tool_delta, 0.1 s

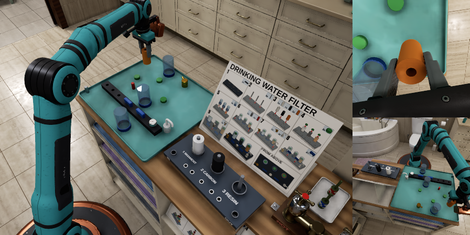R -170 736 1099, 0 100 0, -73 0 68, 38. Camera 844, -2 74 67, 100 3 0

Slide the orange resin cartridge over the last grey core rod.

R526429481500500500490
